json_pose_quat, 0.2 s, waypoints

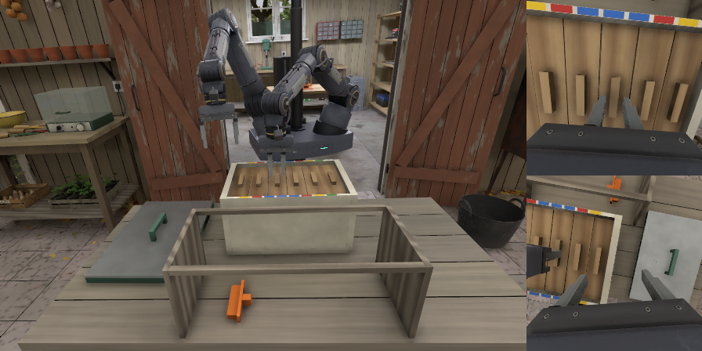R 405 -411 342, 26 0 -97, 0 -100 0, 92. L 466 -240 238, 7 -2 -100, -26 -97 1, 28. Base. Camera 1313 -460 639, -89 18 -43, 22 97 -5
{"right": {"position": [0.405, -0.411, 0.342], "rotation": [0.001, 0.992, 0.001, 0.130], "gripper": 0.092}, "left": {"position": [0.466, -0.240, 0.238], "rotation": [0.007, 0.991, -0.129, 0.035], "gripper": 0.028}, "base": [0.000, 0.000, 0.000]}

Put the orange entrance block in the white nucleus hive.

{"left": {"position": [0.466, -0.240, 0.277]}}
